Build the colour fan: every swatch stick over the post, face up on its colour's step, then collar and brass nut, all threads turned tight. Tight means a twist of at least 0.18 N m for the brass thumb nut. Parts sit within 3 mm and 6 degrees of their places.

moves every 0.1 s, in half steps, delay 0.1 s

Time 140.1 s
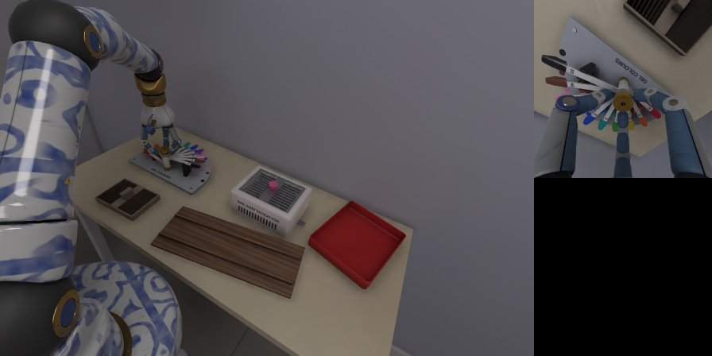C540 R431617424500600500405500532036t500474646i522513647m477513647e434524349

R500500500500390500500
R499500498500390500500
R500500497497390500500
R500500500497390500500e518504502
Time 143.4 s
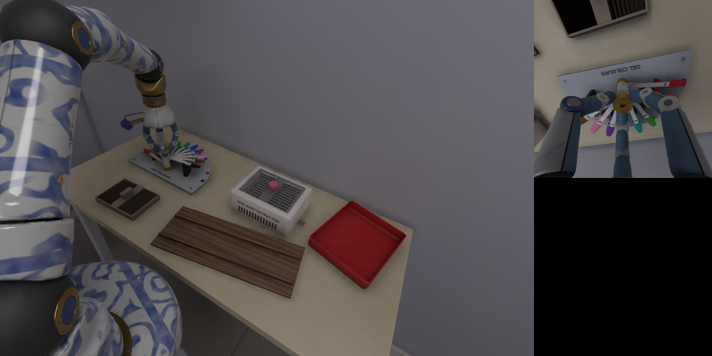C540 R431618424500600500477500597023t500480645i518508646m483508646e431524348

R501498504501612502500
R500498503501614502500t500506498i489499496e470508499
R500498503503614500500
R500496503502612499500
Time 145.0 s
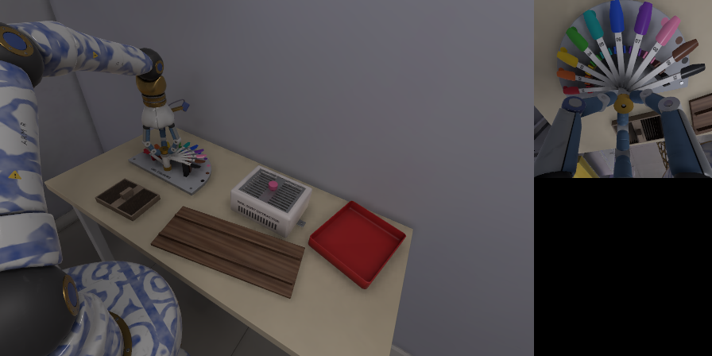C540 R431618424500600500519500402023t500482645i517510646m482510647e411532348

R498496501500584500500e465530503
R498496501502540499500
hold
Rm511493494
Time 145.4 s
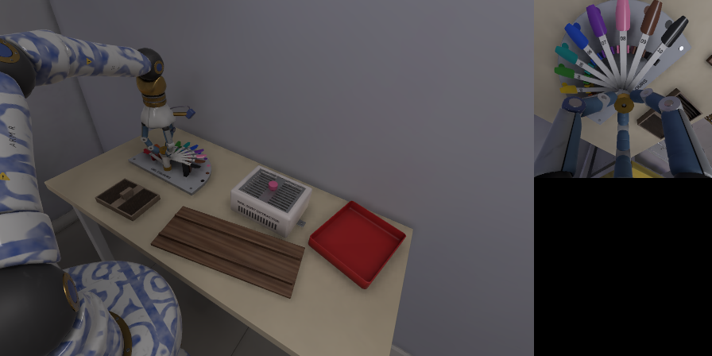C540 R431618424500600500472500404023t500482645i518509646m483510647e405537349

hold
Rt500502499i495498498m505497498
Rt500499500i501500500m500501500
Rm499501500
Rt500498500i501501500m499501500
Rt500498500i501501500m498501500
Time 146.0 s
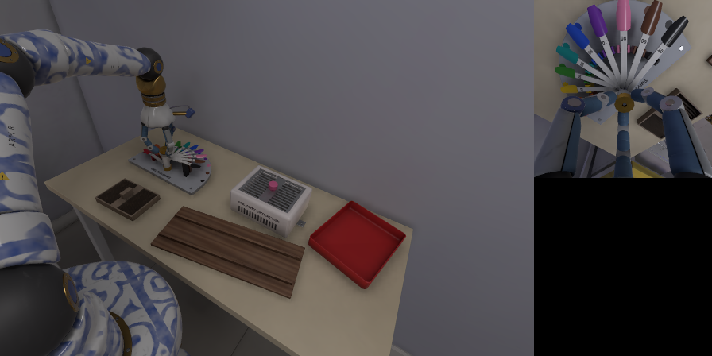C540 R431618424500600500472500404027t500480645i520510647m482512647e405536349

R500500500t500496500i502502500m497501500
Rt500498500
Rt500498501m497501500
Rt500498501
Rt500498501i501501500
R500500500500474500500t500498501
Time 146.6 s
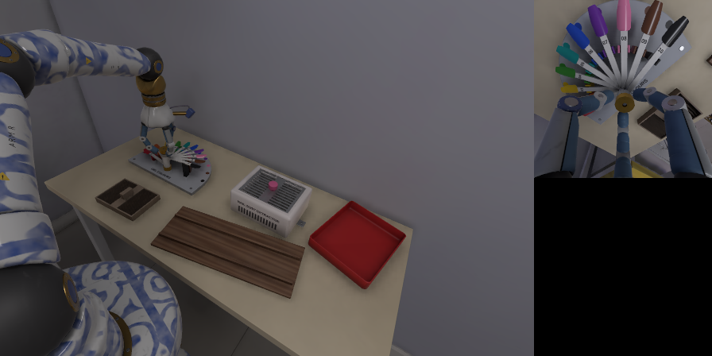C540 R431618424500600500472500404034t500476646i522512647m478513647e405537349

R500500500500432500500i500501500
R500498500500404500500
R500498500499394498500t500499500
R502500499499394498500e517488500
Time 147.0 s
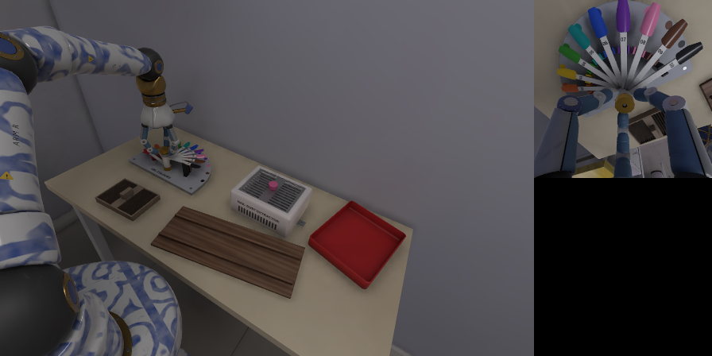C540 R431618424500600500512500401036t500474647i523513647m477513647e408534348

R500500500498392501500
R500500500498394501500
R500498500500392500500t500501500i499499500m501499500
R502500499500394500500t500506500i495497500m505497500
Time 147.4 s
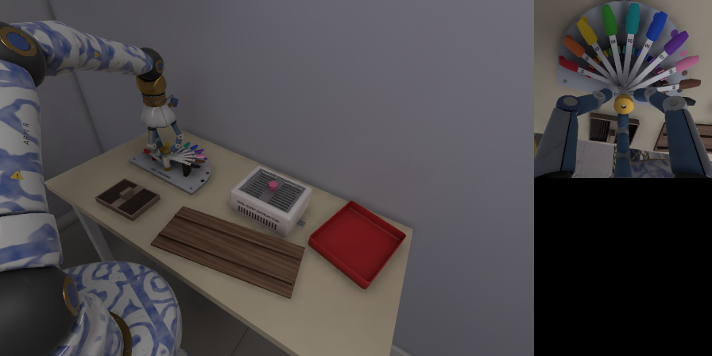C540 R431618424500600500578500437037t500474647i523513647m477513647e412532348

R500498500500394500500e516488498
R500498500500420500500t500506500i495497500m505497500
R499500498500462500500t500502499i497498498m505498498
R502500499500490500500t500507496i491495495m512494494
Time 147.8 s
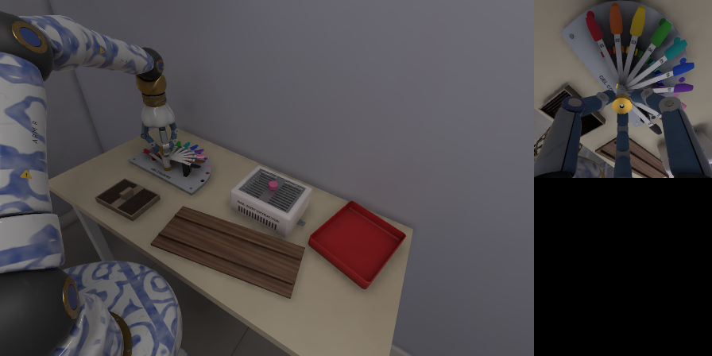C540 R431618424500600500600500502027t500479647i518510647m480511648e416529348

Rt500511494i486492492m517491490
Rt500509496i491495495m513493493
R501498502500530500500
R501498502500574500500i491496496
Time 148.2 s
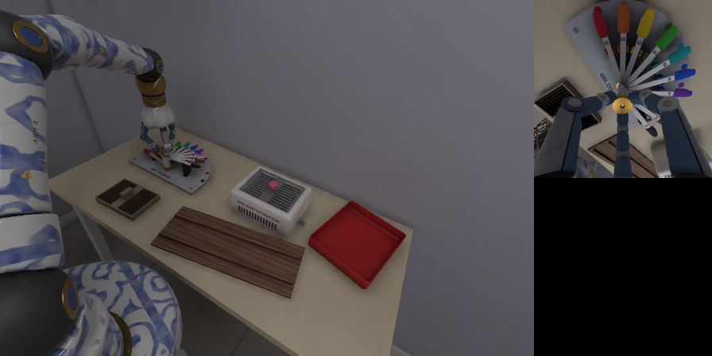C540 R431618424500600500600500507023t500480646i516508645m482510646e416529348

R500498500500604500500m513492493
R500498500502612499500t500510496i488497495m515491492
R500498500502586499500t500511495i486495493m516489491
R498498501500542500500t500511495i485495493m517488491
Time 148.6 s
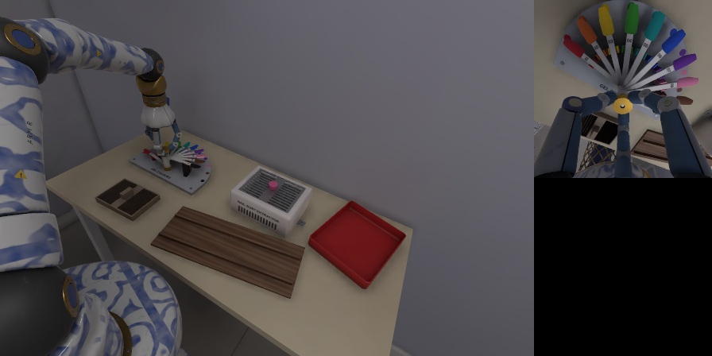C540 R431618424500600500584500446022t500481646i516508645m482511646e412531348

Rm516487490
Rt500508496i488496494m514488492
Rt500510495i485495493m516487490
R500498500501524502500
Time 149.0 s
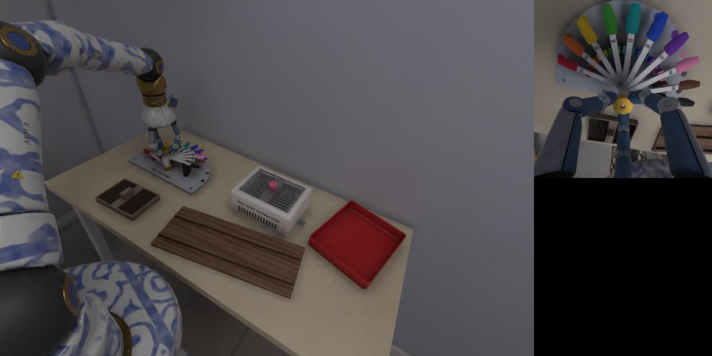C540 R431618424500600499573499431022t500482645i516508645m482511646e412532349

R500498500503562500500
R498498501502564499500e482512498
R498496501500534500500
hold
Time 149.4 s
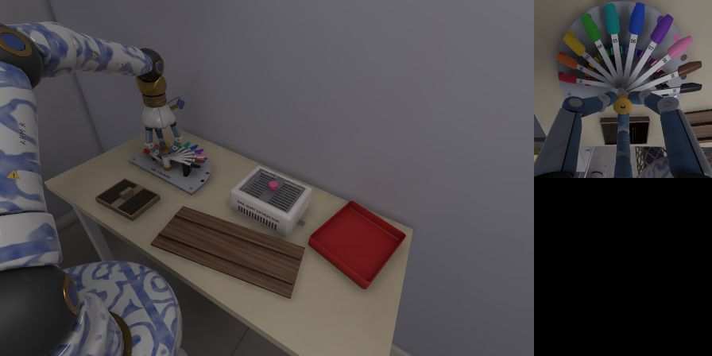C540 R431618424500600500548500412022t500482645i516508645m482511646e410533348

hold
Rt500507497i489497495m512490493
Rt500502499i497499498m504497498
Rt500499500i501500500m499500500
Rt500499500i501500500m499500500
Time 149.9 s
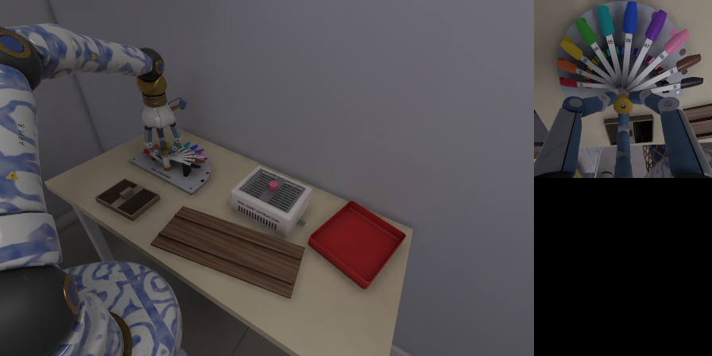C540 R431618424500600500544500410024t500481645i516509645m481512647e409533349

Rt500498500i501500500m499500500
Rt500497500i501501500m498501500
Rt500497500i502501500m497501500
hold
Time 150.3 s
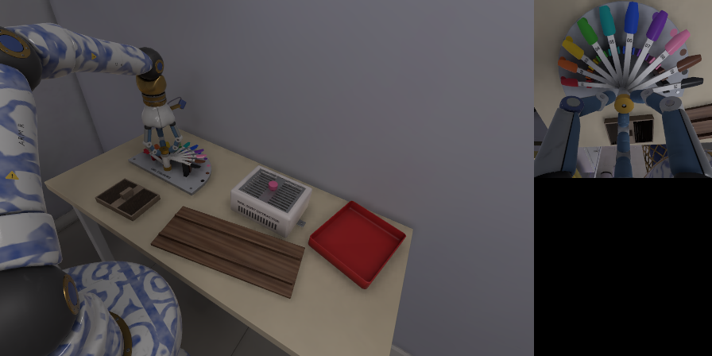C540 R431617424500600500545500411029t500478646i519510646m479513647e409533348

Rt500499500i502501500
Rt500498500i502502500
R500500500500490500500t500497501i502502501
R500500500500452500500i502502501
R500500500500412500500
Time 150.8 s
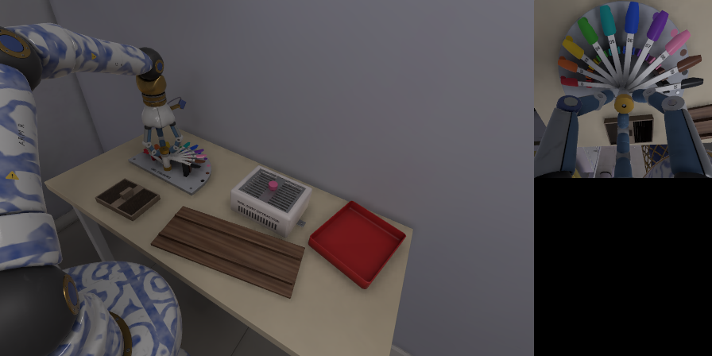C540 R431618424500600500547500412034t500476646i521512646m477514647e409533348

R502500499499392498500
R502500499499388498500t500499500
R500498500500388500500e519488499
R500498500500390500500
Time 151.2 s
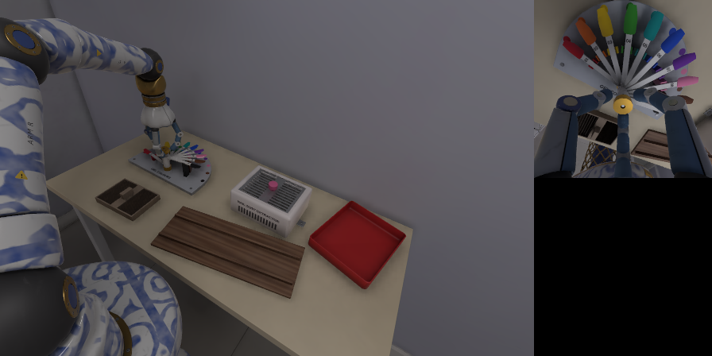C540 R431618424500600500593499462036t500474646i522513647m477514647e414530348

R500500500500390500500
R500500500498388501500
R502498499498388501500
R500500500500390500500
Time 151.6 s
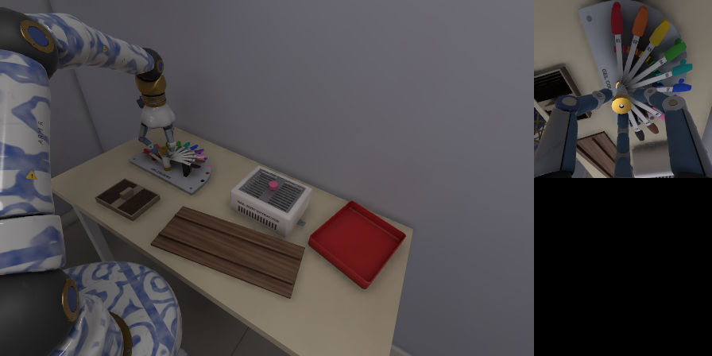C540 R431618424500600500591500540036t500474646i522513647m477514647e419528348

R500500500500390500500
R500500500499390498500e517494500
R500498500499390498500
R500498500500388500500
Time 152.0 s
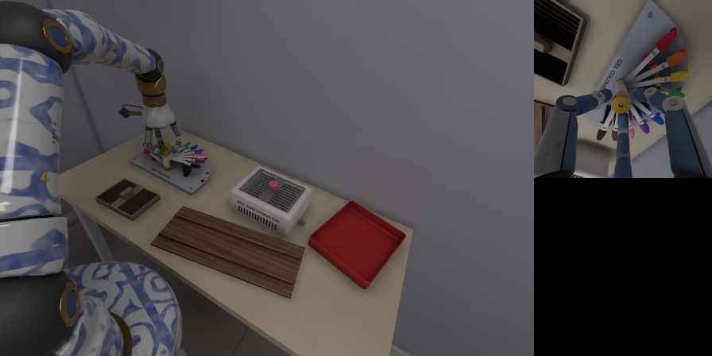C540 R431618424500600500535500594036t500474646i522513647m477514647e424526348

R502500499498388501500
R502500499497390500500
R500500500499390498500
R500500500500388500500
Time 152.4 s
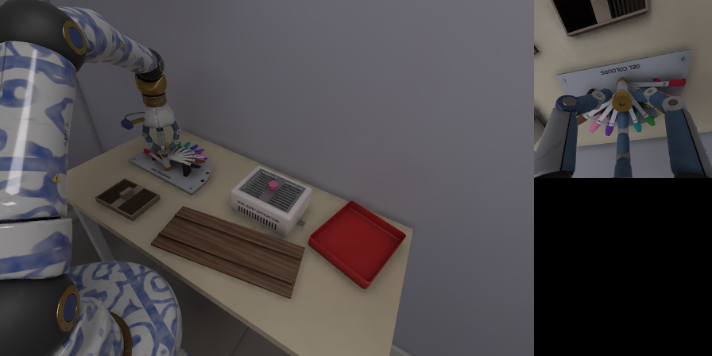C540 R431618424500600500458500591036t500474646i522513647m477514647e429525348

R500500500500388500500e520498501
R500500500500390500500
R500500500499390498500
R502498499497388500500
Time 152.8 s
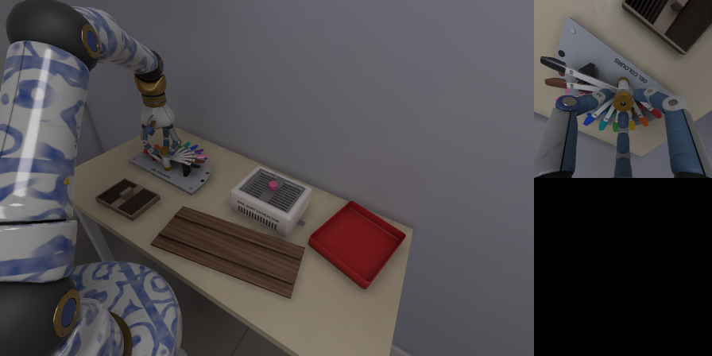C540 R430618424500600500406500533036t500474646i522513647m477514647e434524348

R500500500498390501500
R500500500500390500500
R500500500500390500500
R500500500500388500500
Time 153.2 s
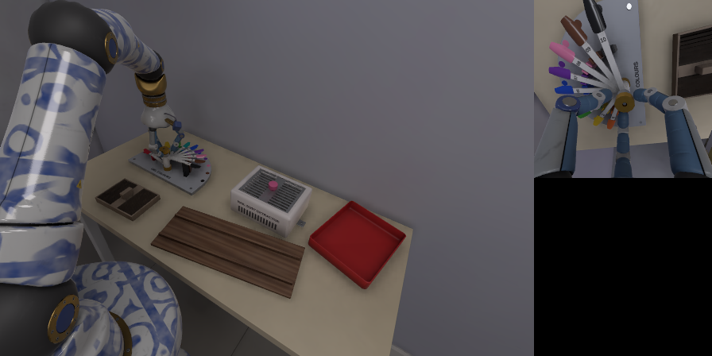C540 R431618424500600500411500455036t500474646i522513647m477514647e440524349

R500500500500390500500e518502502
R499500498499390498500t500503500i497498500m503498500
R499500498499390498500t500505500i496497500m505497500
R502500499498398501500i495497500m505497500e541512506
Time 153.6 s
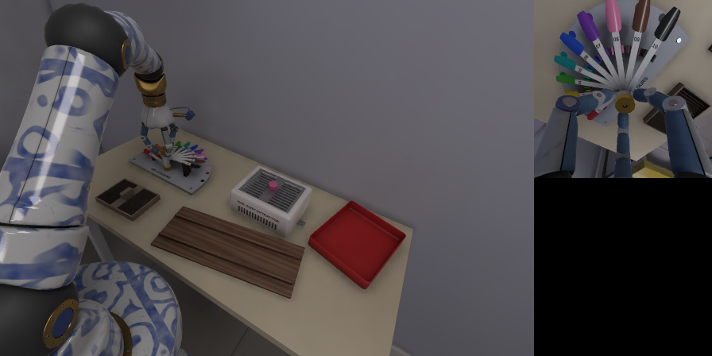C540 R430618424500600500469500405035t500474646i522513647m478513647e444525349

R502500499498438501500t500505500i496497500m505497500
R501500502500476500500t500501500i497498499m503498499
Rt500503498i494496496m508496496
Rt500506497i490494494m511494494
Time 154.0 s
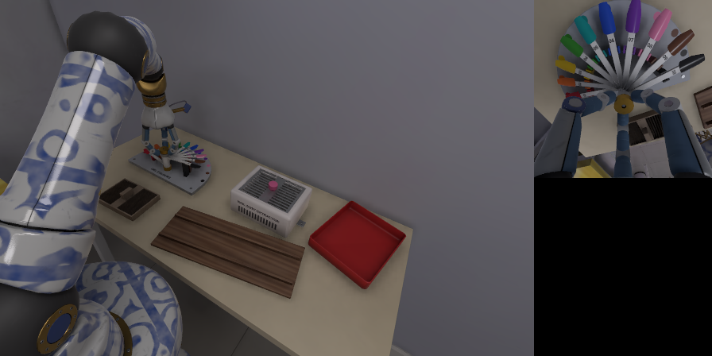C540 R430618424500600500517500402027t500480646i519511647m481511648e449527350

R500498500500512500500t500506497i489493494m512493494
R501498502501550502500
R501498502503588500500
R500498503502608499500
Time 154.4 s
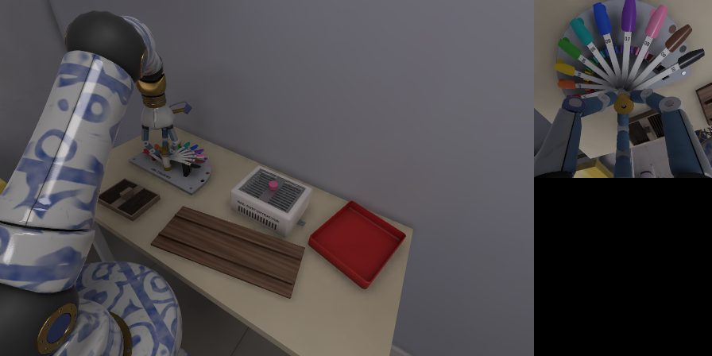C540 R431618424500600500504500400024t500482645i518510646m482511647e449526350

R500496503502614499500i489495495
R500496503501614502500
R500496503501614502500m509493495
R500496503502614499500i488495495
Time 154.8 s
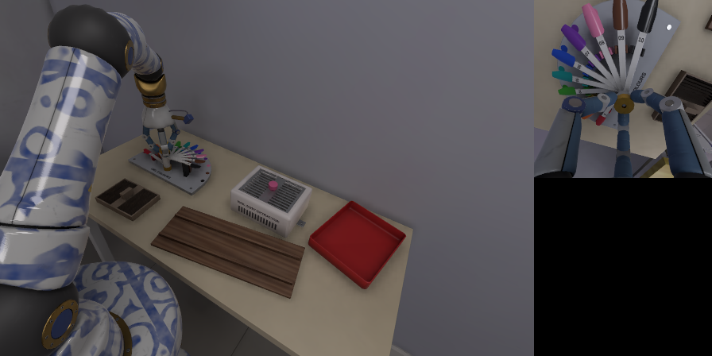C540 R431618424500600500433500426024t500482645i519510646m483511646e444525349

R498496501502614499500
R500496503503614500500
R501496502501604502500
R501496502500564500500i488496495m507494496
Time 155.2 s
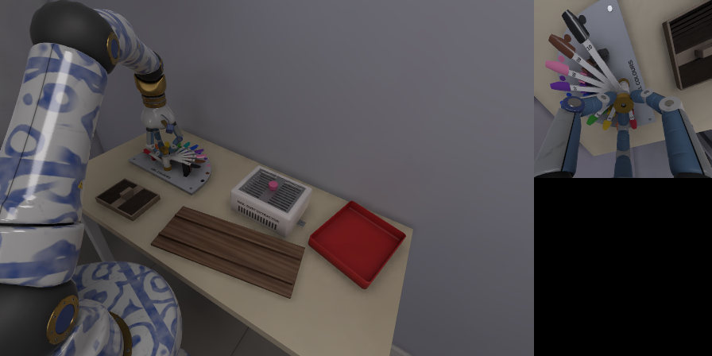C540 R430618424500600500400500496023t500481645i518510646m484510646e439524349

R500496503500526500500
hold
hold
R501496502502542499500
